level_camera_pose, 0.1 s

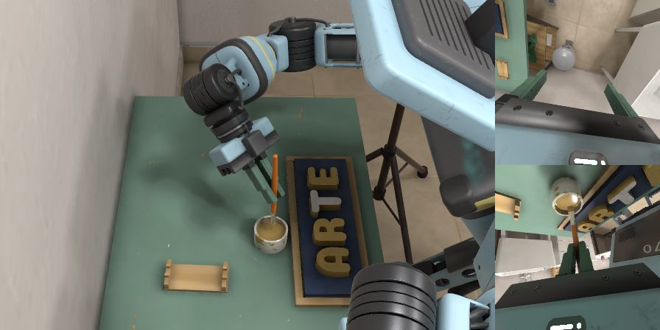R 61 883 752, 53 69 -50, 70 -1 72, 9. L 124 686 275, 0 100 0, 2 0 -100, 110. Base. Camera 1016, 1 73 68, 100 -2 0
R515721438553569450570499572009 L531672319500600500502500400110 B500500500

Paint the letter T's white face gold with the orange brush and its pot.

R515725437552569450570499572000 L531671319
